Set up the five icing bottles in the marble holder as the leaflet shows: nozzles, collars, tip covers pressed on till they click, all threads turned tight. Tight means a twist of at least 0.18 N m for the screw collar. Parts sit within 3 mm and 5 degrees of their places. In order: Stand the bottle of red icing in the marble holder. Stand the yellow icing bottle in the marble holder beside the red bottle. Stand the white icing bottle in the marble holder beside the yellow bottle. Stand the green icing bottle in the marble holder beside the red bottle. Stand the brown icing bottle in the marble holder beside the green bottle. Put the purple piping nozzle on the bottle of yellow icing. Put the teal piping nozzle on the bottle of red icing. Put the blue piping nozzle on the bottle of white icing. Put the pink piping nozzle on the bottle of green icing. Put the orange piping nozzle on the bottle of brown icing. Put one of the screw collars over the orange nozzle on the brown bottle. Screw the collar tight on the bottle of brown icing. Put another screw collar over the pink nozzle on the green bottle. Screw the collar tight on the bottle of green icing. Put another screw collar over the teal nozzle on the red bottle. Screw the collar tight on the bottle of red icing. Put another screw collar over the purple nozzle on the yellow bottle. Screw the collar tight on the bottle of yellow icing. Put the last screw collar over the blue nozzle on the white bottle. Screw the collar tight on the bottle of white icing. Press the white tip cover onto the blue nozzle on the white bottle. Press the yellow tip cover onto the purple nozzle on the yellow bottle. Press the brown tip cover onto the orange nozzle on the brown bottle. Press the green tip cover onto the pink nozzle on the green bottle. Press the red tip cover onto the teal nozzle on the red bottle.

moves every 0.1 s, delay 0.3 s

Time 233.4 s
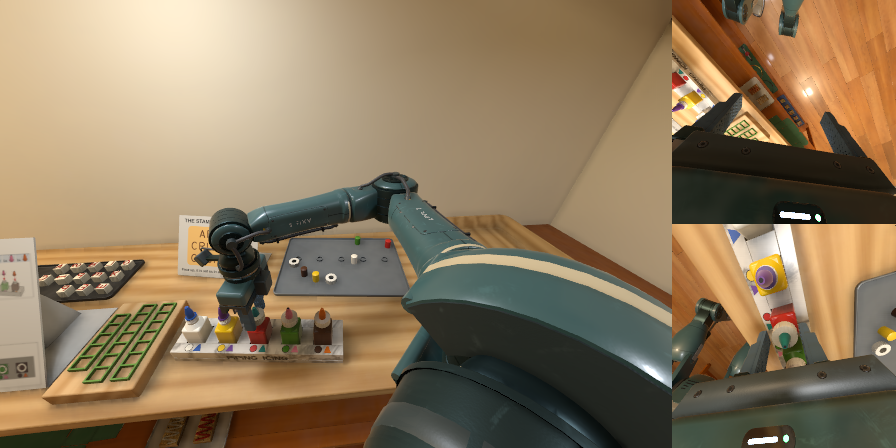C532 R457607326500600500495500600041e527549351 L420563246500600500434500425110e384521181 E452531

R500500500500444500500e499496500
R500500500500444500500
R500500500500444500500
R500501500500444500500
R500500500500444500500
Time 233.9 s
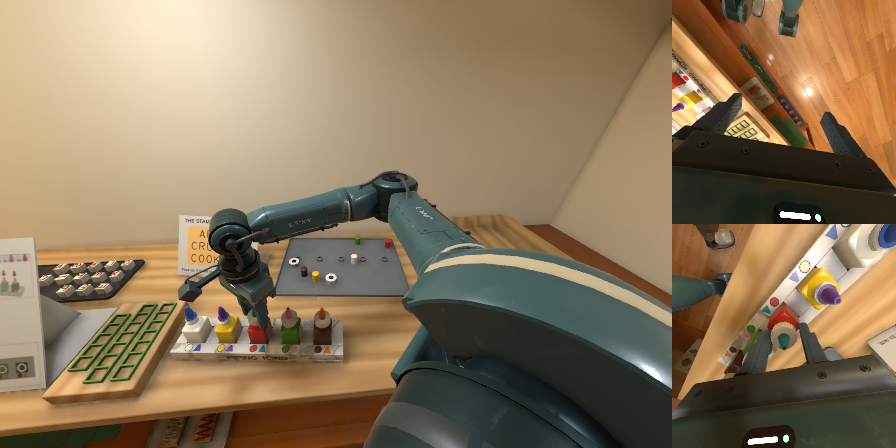C532 R457607326501600500417501556041e527548351 L420563246500600500434500425110e384521181 E452531

R500500500500444500500
R500500500500445500500e499496500
R500500500500445500500
R500500500500444500500
R500501500500444500500
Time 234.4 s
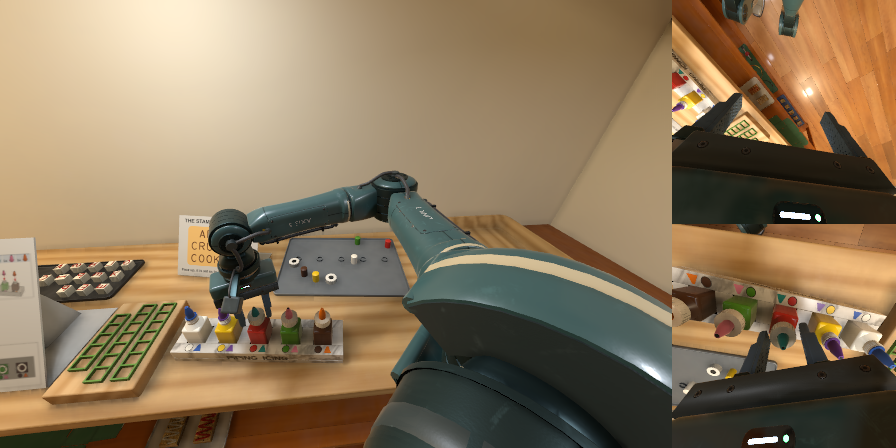C532 R457607326501600500415501448041e527548351 L420563246500600500434500425110e384521181 E452531

R500501500500445500500
R500500500500448500500
R500500500500466500500
hold
hold
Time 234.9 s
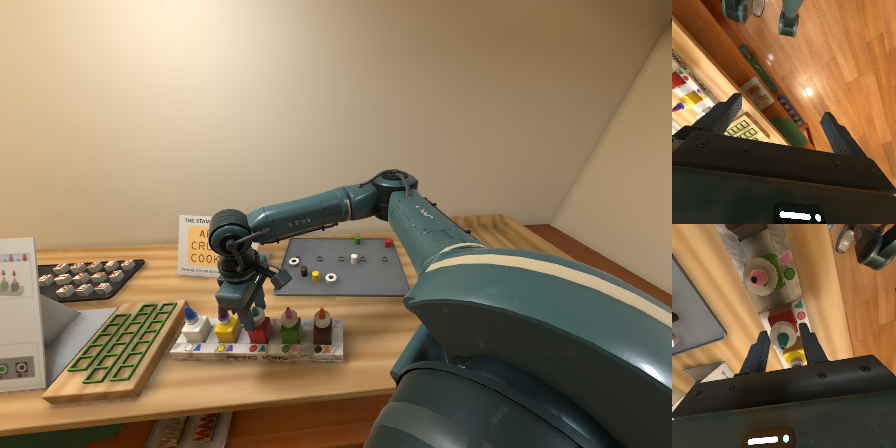C532 R457607326500600500500500400041e527547351 L420563246500600500434500425110e384521181 E452531

R500500500500500500460
hold
hold
hold
hold
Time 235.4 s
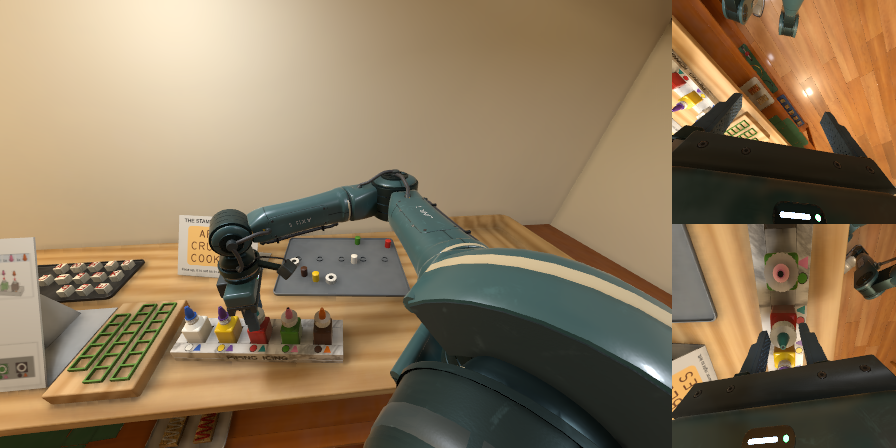C532 R457607326500600500520500402036e527547351 L420563246500600500434500425110e384521181 E452531

hold
R500500500500523500500e500498500
R500500500500546500500
R500500500500555500500
R500500500500556500500
R500501500499556500500e500499500
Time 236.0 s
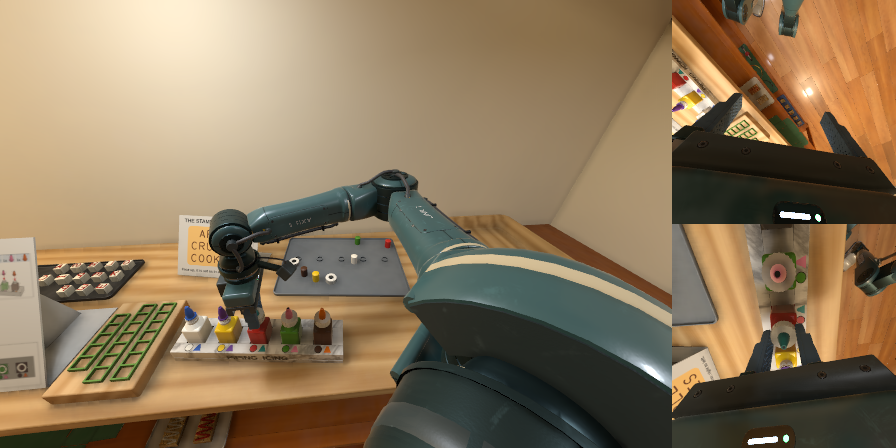C532 R457607326500600500507500400031e527547351 L420563246500600500434500425110e384521181 E452532

R500501499499556500500
R500501499500556500500
R500501499500556500500
R500501499499556500500
R500501499499557501500
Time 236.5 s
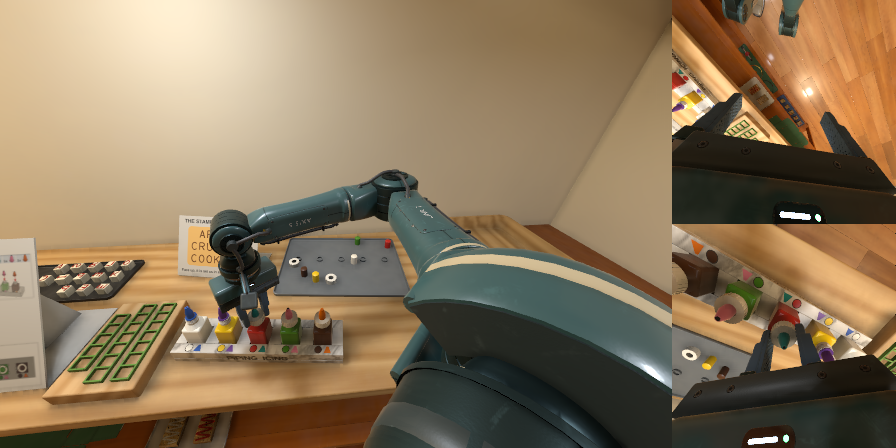C532 R457608326500600500419501442031e527547351 L420563246500600500434500425110e384521181 E452531

R499501499499557501500e501501500
R499501499499556500500
R499501499499556500500
R499501499499557501500
R499501499500557501500e500500500
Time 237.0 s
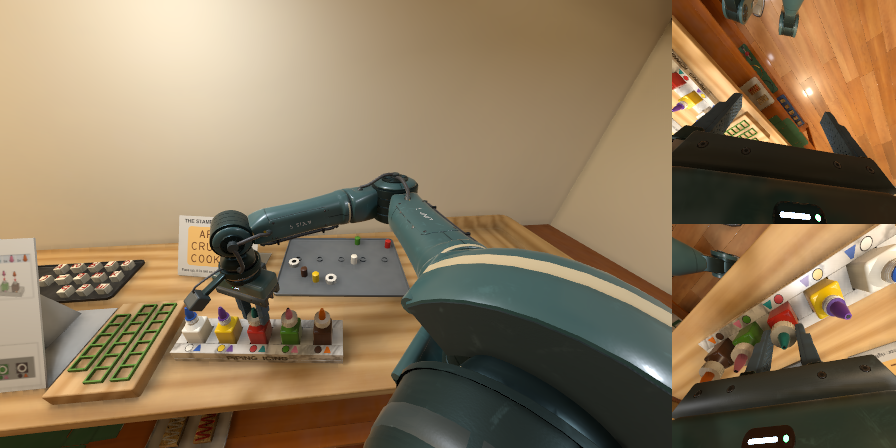C532 R458608326500600501409500541031e527549351 L420563246500600500434500425110e384521181 E452532

R499501499500556501500
R499501499499556501500
R499501500499555501500
R499501500499555501500
R499501499500556500500e499500500
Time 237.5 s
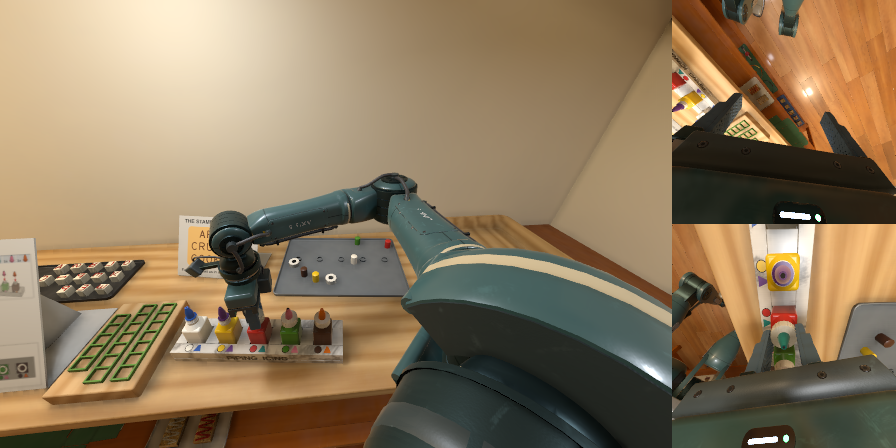C532 R458608326501600501489499599031e527549351 L420563246500600500434500425110e384521181 E452531

R499501499500557500500
R499501500499557501500
R499501500499556501500
R499501500499556501500
R499501500500556501500e501501500
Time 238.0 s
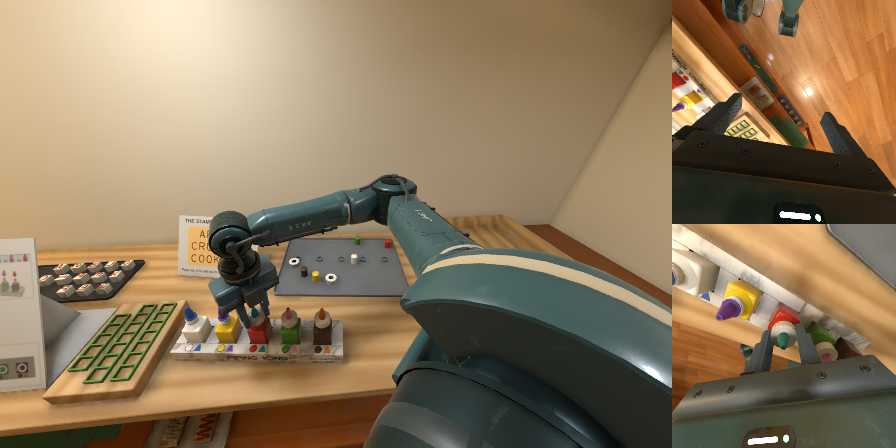C532 R458608326501600501580498560031e527550351 L420563246500600500434500425110e384521182 E452531

R499501500500556501500
R499500500499556501500
R499500500499552501500
R499500500500534500500
R499500500500513500500
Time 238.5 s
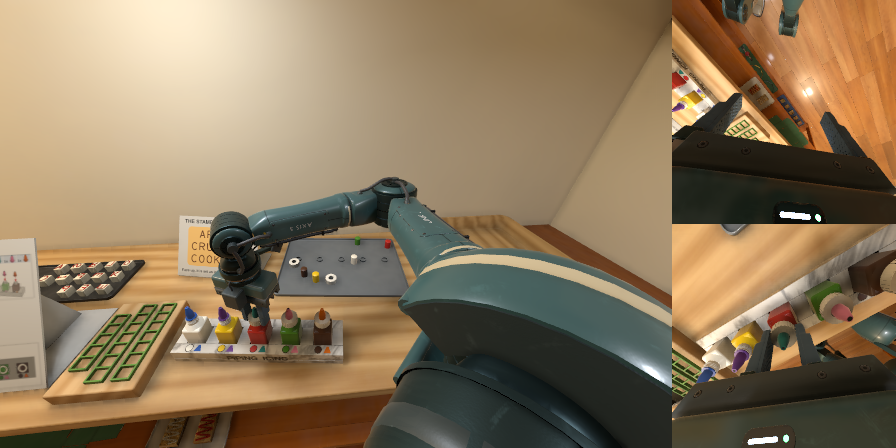C532 R458608326501600501593500463031e527551351 L420563246500600500434500425110e384521182 E452531

hold
hold
R500500500500500501510
hold
hold
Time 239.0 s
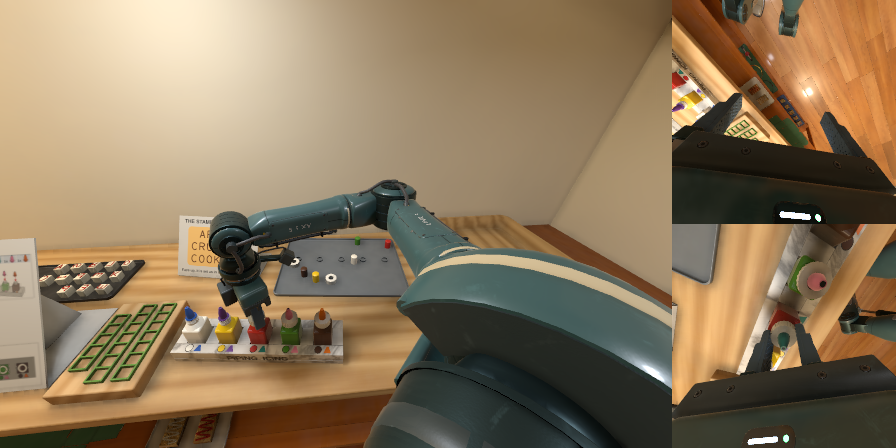C532 R457608326501600500563500422031e527552351 L420563246500600500434500425110e384521181 E452531

hold
R500500500500487500500e499497500
R500500500500465500500
R500500500500450500500
R500500500500445500500
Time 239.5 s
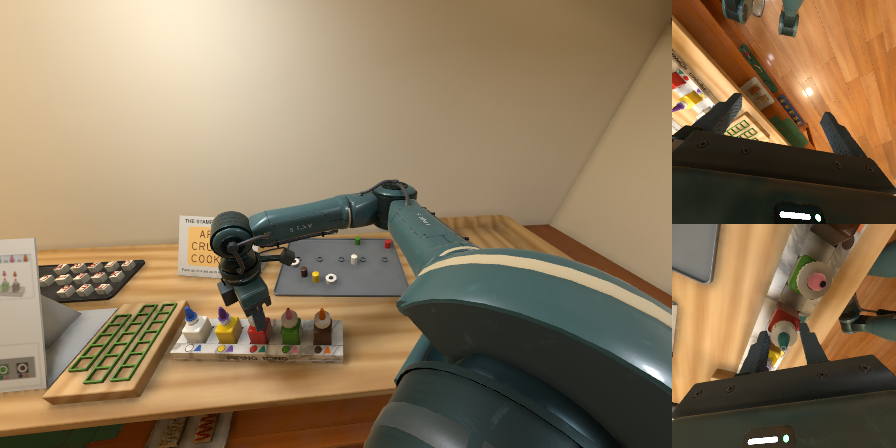C532 R457608326500600500564500424041e527552351 L420563246500600500434500425110e384521181 E452531

R500500500500445500500e499497500
R500500500500444500500
R500500500500444500500
R500500500500444501500
R500500500500444501500e500496500
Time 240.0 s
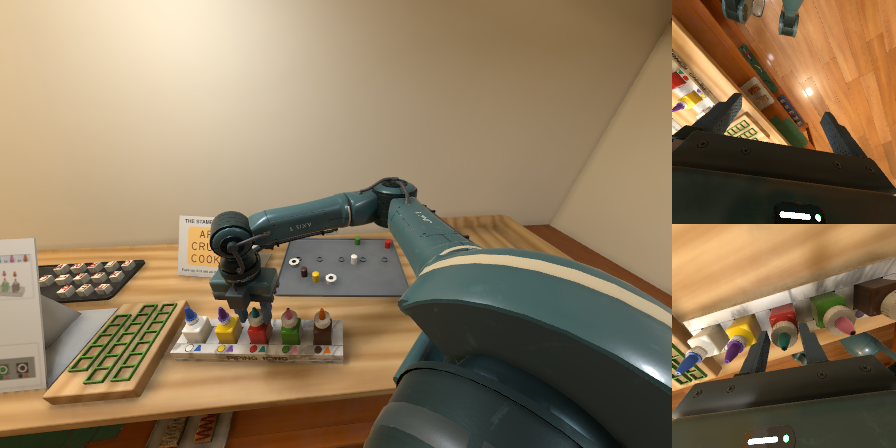C532 R457608326500600500600500495041e527551351 L420563246500600500434500425110e384521181 E452531

R500500500501444500500
R500500500501444500500
R500500500500443500500
R500500500500444500500
R500500500500444500500
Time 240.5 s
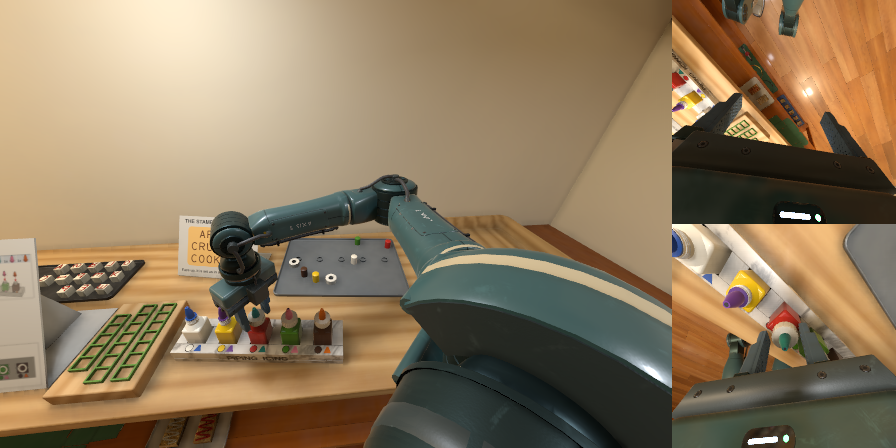C532 R457608326500600501546499589041e527550351 L420563246500600500434500425110e384521182 E452531

R500500500500444500500e499496500
R500500500500444500500
R500500500500444500500
R500500500500444500500
R500500500500444500500
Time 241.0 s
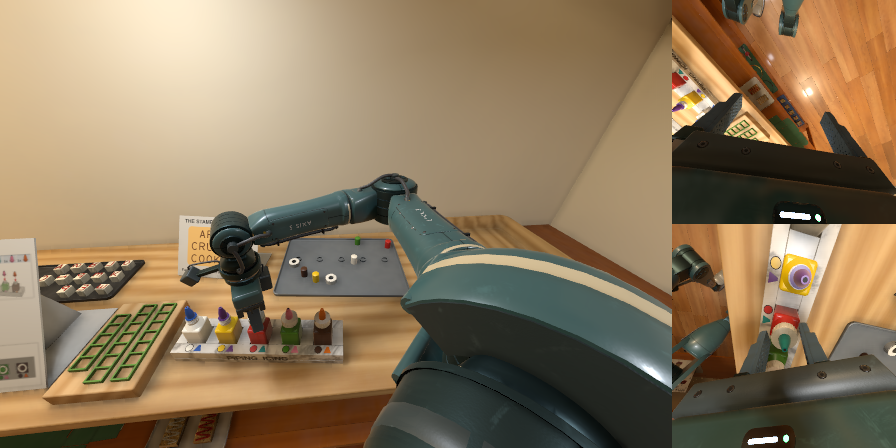C532 R457608326500600500447500585041e527549351 L420563246500600500434500425110e384521181 E452531

R500500500500445500500
R500500500500444500500e500497500
R500500500500444500500
R500500500500444500500
R500500500500444500500
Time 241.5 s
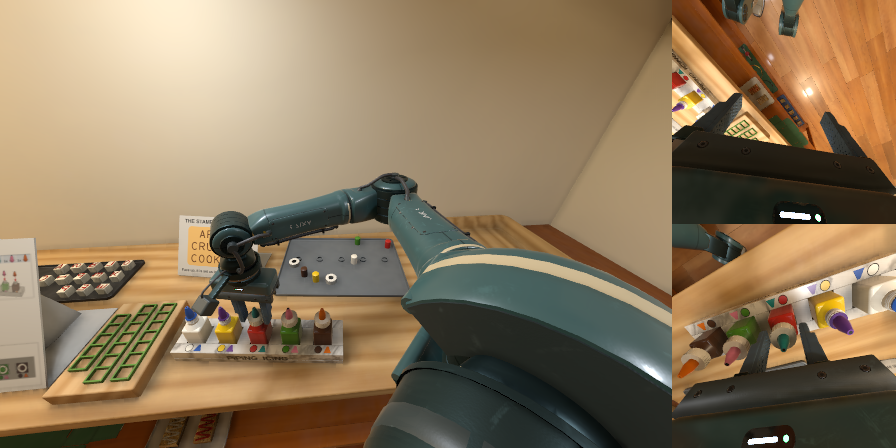C532 R457608326500600500400500498041e527549351 L420563246500600500434500425110e384521181 E452531

R500500500500444500500
R500500500500444500500e499497500
R500500500500444500500
R500500500500445500500
R500499500500456500500
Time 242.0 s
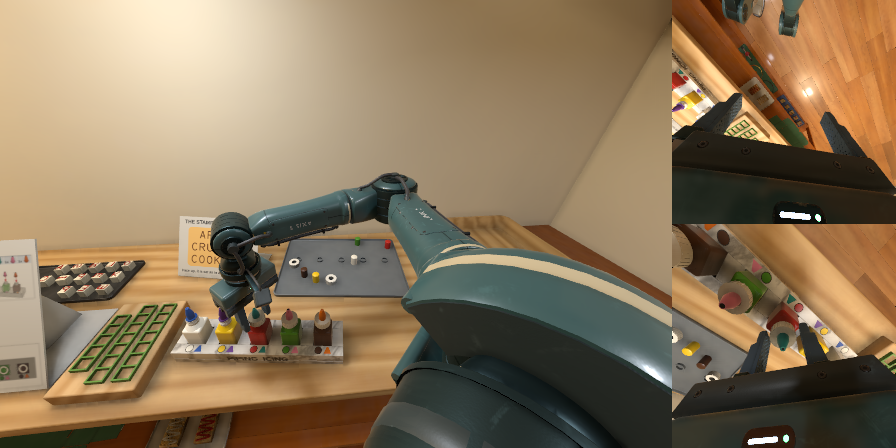C532 R457609326500600500451500413041e527549351 L420564246500600500434500425110e384521181 E452531

R500500501501478500500
hold
R500500500500500500500
R500500499500501500460
R500500500
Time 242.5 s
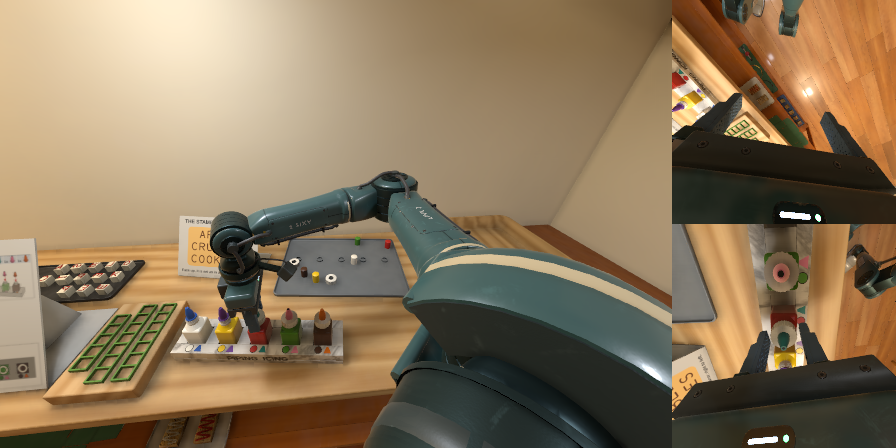C532 R457608326500600500519500402041e527548351 L420563246500600500434500425110e384521181 E452531

R500500500500500500500
hold
hold
hold
R500500500500523500500
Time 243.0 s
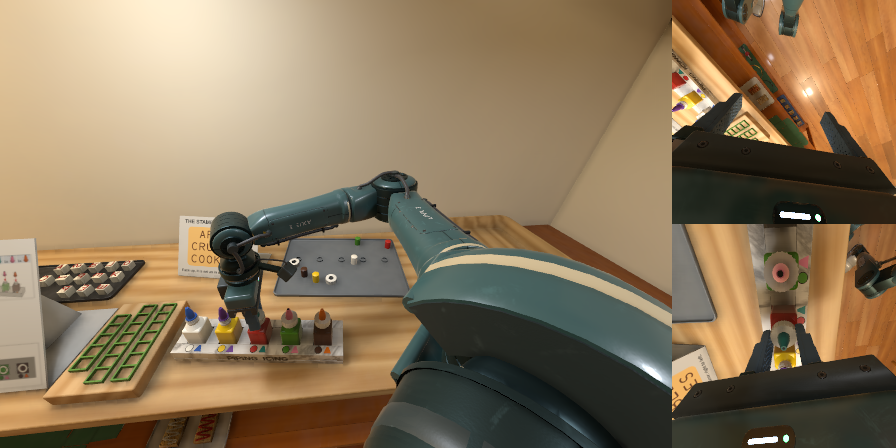C532 R457608326500600501519500402032e527548351 L420563246500600500434500425110e384521181 E452531

R500500500500546500500e499498500
R500500500500555500500
R500500500499556500500
R500500499499556500500
R500500499500556500500
R500500499500555500500e500500500
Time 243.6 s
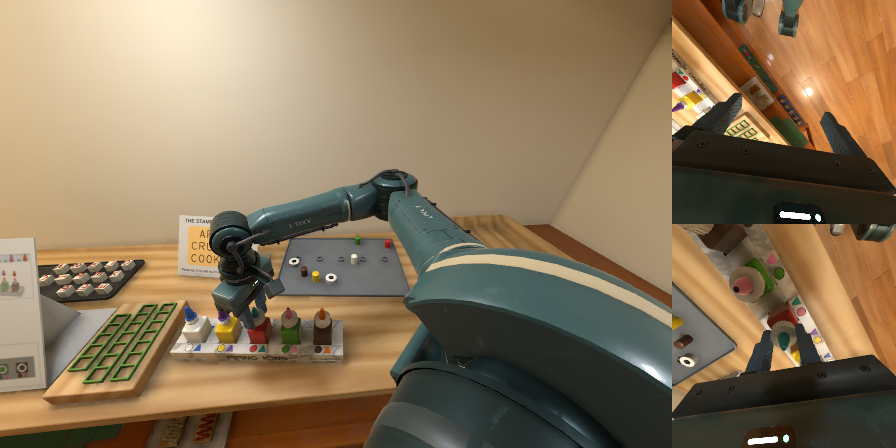C532 R457608326500600501457501410032e527547351 L420563246500600500434500425110e384521181 E452531

R500500499499556501500
R500500499499556501500
R500500499499556500500
R499500499499556500500e499498500
R499500499500556500500
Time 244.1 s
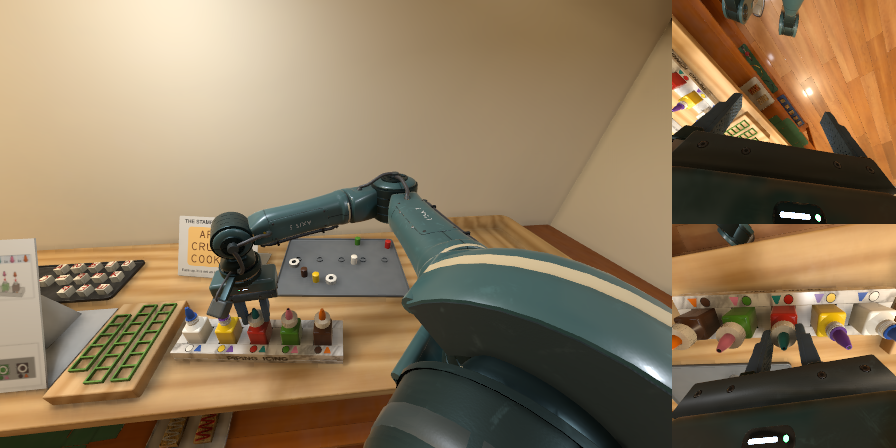C532 R458608326500600501400500491032e527548351 L420563246500600500434500425110e384521181 E452531

R499501499500556501500
R499501500500556501500
R499501500499556501500
R499501500499556501500
R499501500500556500500
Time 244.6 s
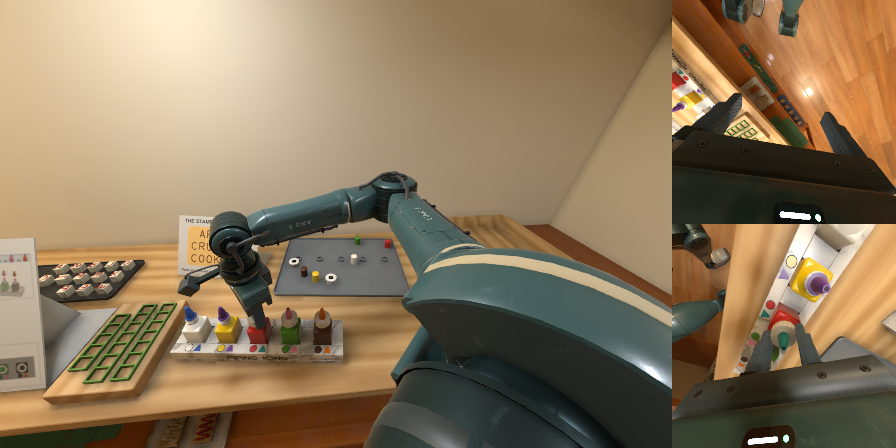C532 R458608326501600501441500581032e527548351 L420563246500600500434500425110e384521181 E452531

R500501500500556500500
R500501500500556500500e500499500
R500500500500556501500
R499501500500556500500
R499501500499556500500
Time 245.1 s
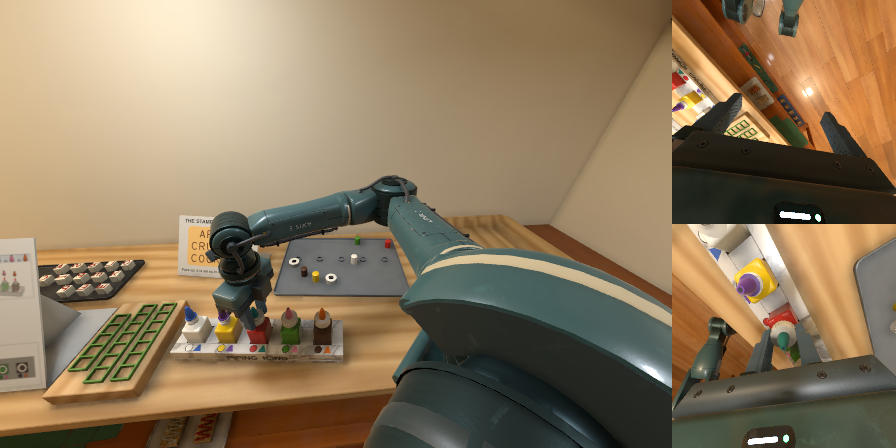C532 R458608326501600501540499592032e527550351 L420563246500600500434500425110e384521181 E452531

R500501500499556500500
R500501500499556501500
R500501499500556501500e501500500
R499500499500556500500
R499500500499556500500
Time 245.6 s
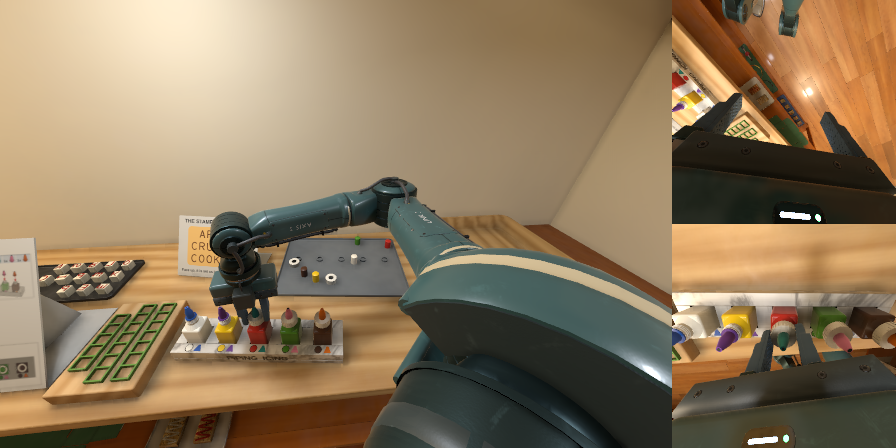C532 R458608326501600501599499513032e527551351 L420563246500600500434500425110e384521181 E452531

R499500500499552501500
R500500500499533501500
R500500500500513501500
hold
hold
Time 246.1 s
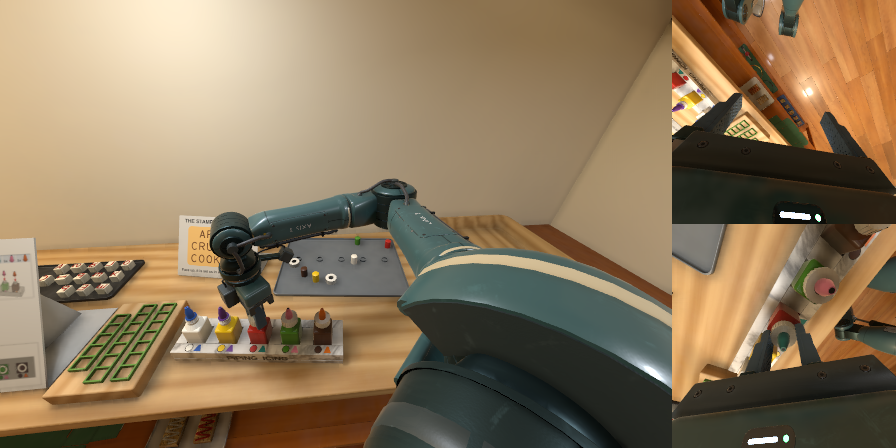C532 R457609326501600501567500426032e527552351 L420563246500600500434500425110e384521181 E452531

R499500500500500500510
hold
hold
hold
R501500500500496500500
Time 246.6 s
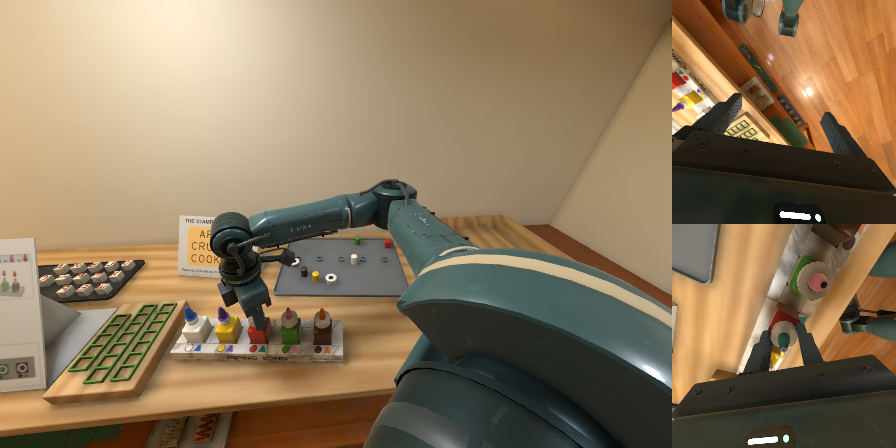C532 R457609326500600501563500422035e527552351 L420563246500600500434500425110e384521181 E452531

R500500500500477500500
R500500500500456500500e499496500
R500500500500446500500
R500500500500444500500
R500500500500444500500
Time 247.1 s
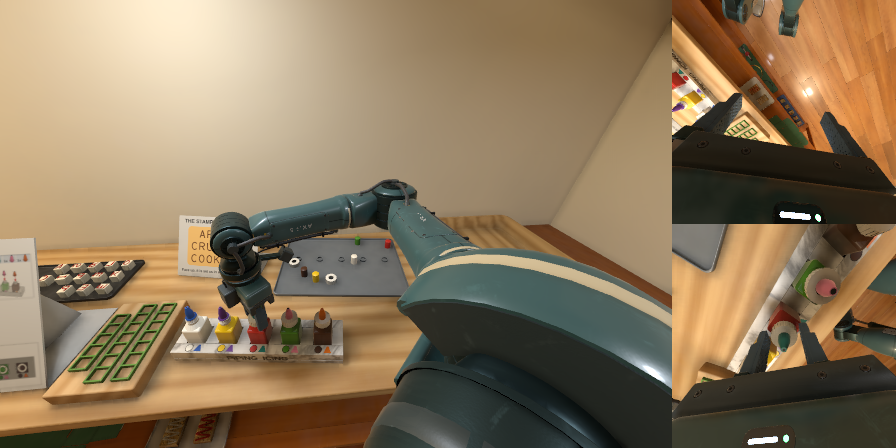C532 R457609326500600501579500439042e527552351 L420563246500600500434500425110e384521181 E452531

R500500500500444500500
R500500500500444500500e499497500
R500500500500444500500
R500500500500444500500
R500500500500444500500
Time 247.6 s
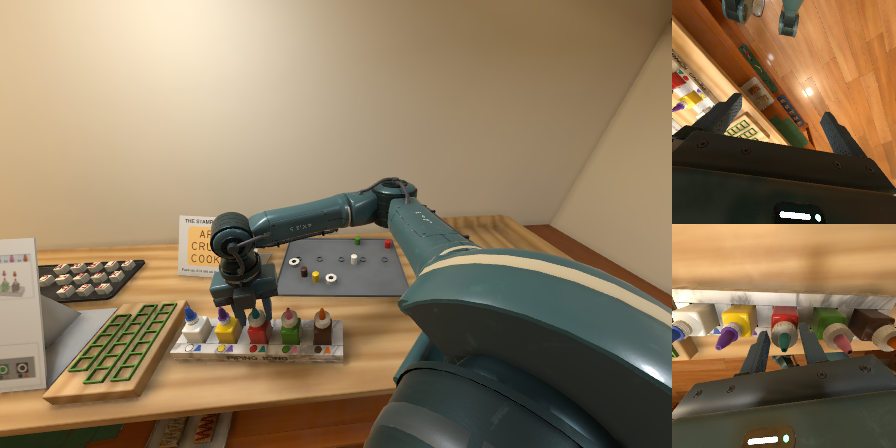C532 R457609326500600500593499536042e527551351 L420563246500600500434500425110e384521181 E452531

R500500500500444500500e499496500
R500500500500444500500
R500500500500444500500
R500500500500444500500
R500500500500444500500
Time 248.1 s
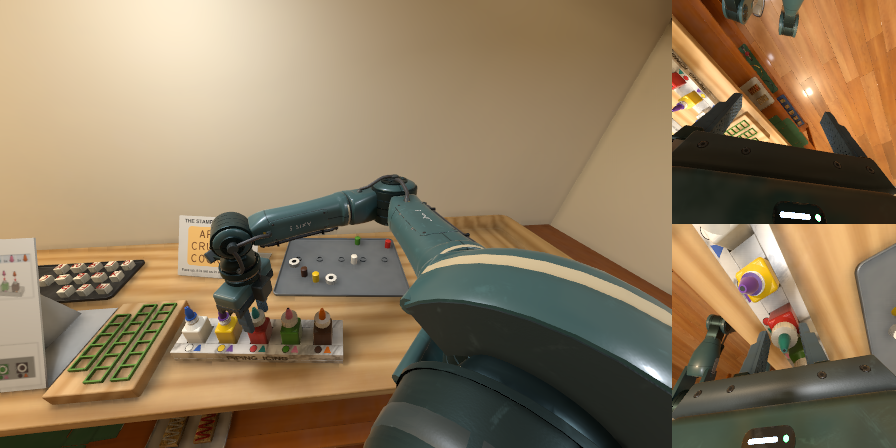C532 R457609326501600500517500599042e527550351 L420563246500600500434500425110e384521181 E452531

R500500500500444500500
R500500500500444500500e499496500
R500500500500444500500
R499500500500444500500
R500500500499444500500
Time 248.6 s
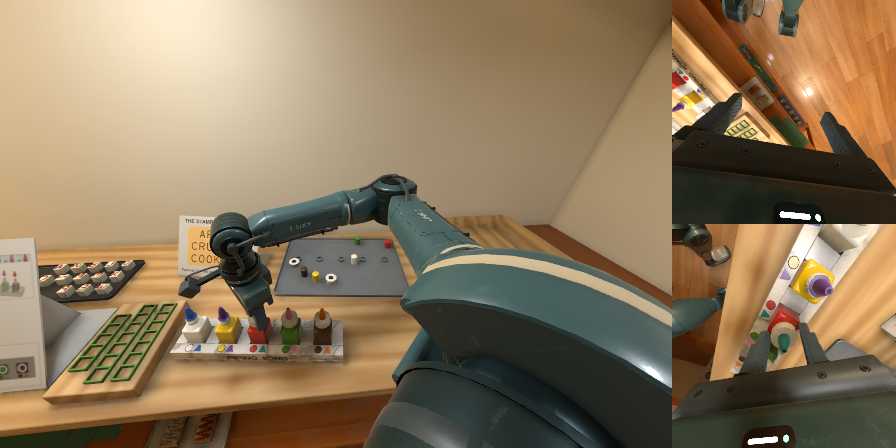C532 R457609326501600501424500565042e527550351 L420563246500600500434500425110e384521181 E452531

R500500500499444500500
R500500500500444500500e499496500
R500500500500444500500
R500500500500444500500
R500500500500445500500
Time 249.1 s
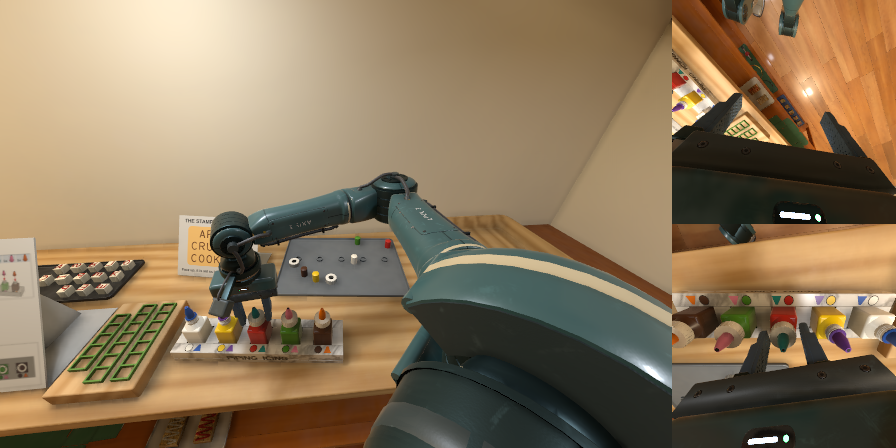C532 R457608326500600500406500467042e527549351 L420563246500600500434500425110e384521181 E452531

R500500500500445500500
R500500500500444500500
R500500500500448501500e500495500
R500500500500467501500
hold
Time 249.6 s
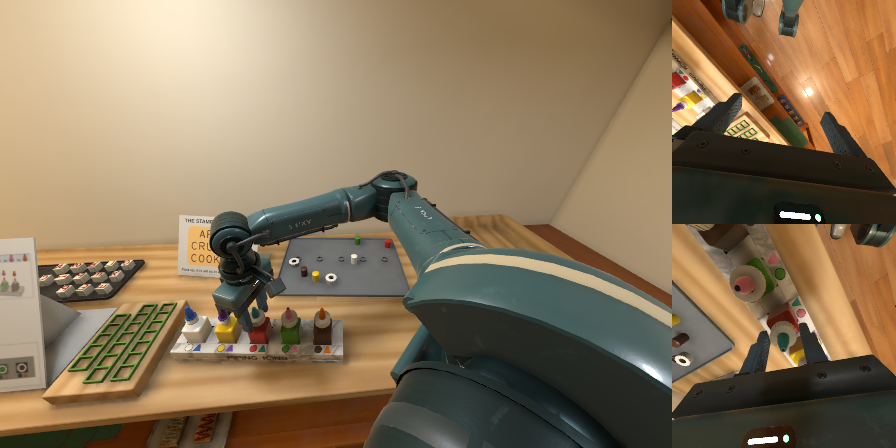C532 R457608326501600500480500402042e527548351 L420563246500600500434500425110e384521181 E452531

R500500500
R500500500501500500460
hold
hold
hold
